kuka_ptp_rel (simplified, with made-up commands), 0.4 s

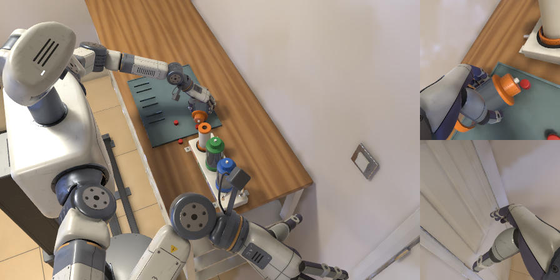R joints 56 109 -20 129 57 -81 131, 435 -504 666, 88 0 -48, 6 -99 12, 96, tips 15 -12 123, 21 106 124, 4 106 125, -13 107 122, -28 104 102. L joints 26 54 -48 81 69 -34 -16, 549 354 44, 1 2 -100, -88 48 0, 62, tips 15 -7 125, 21 -84 125, 4 -85 125, -12 -85 122, -28 -83 109. Torso joints 898. Base. Camera 183 -637 1269, 23 54 -81, 93 -37 1

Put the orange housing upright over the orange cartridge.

R: PTP_REL {A1 0.14, A2 0.12, A3 -0.17, A4 0.02, A5 0.05, A6 0.11, A7 0.01}
L: PTP_REL {A1 0.46, A2 1.50, A3 0.45, A4 2.48, A5 0.25, A6 -1.61, A7 1.63}
L: GRIP(47.1)
